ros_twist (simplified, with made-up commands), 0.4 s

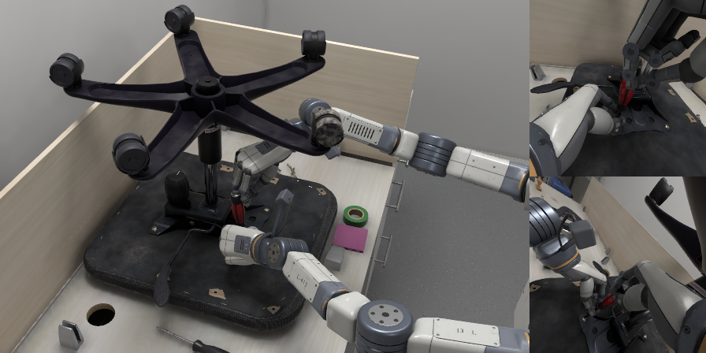R 648 -89 222, 20 23 -95, 64 70 31, 0, tips 10 46 122, 24 50 122, 7 45 70, -10 42 62, -21 40 57. L 652 -85 122, 13 -72 -68, -98 -17 -1, 0, tips 16 -42 124, 16 -57 126, 6 -44 68, -10 -41 61, -21 -40 55. Camera 344 779 1033, 23 -74 -63, -95 -32 3

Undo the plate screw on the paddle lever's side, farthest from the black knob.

right_twist: {linear: {x: 0.000, y: 0.000, z: 0.000}, angular: {x: 0.00, y: 0.00, z: 0.00}}
right_gripper: {position: 0.007}
right_thumb: {thumb_x: -0.014, thumb_y: -0.043, thumb_z: 0.006}
right_index: {index_x: 0.009, index_y: 0.041, index_z: 0.008}
right_middle: {middle_x: 0.000, middle_y: 0.000, middle_z: 0.000}
right_ring: {ring_x: 0.000, ring_y: 0.000, ring_z: 0.000}
right_little: {little_x: 0.000, little_y: 0.000, little_z: 0.000}
left_twist: {linear: {x: 0.000, y: 0.000, z: 0.000}, angular: {x: 0.00, y: 0.00, z: 0.00}}
left_gripper: {position: 0.000}
left_thumb: {thumb_x: 0.000, thumb_y: 0.000, thumb_z: 0.000}
left_index: {index_x: 0.000, index_y: 0.000, index_z: 0.000}
left_middle: {middle_x: 0.000, middle_y: 0.000, middle_z: 0.000}
left_ring: {ring_x: 0.000, ring_y: 0.000, ring_z: 0.000}
left_little: {little_x: 0.000, little_y: 0.000, little_z: 0.000}
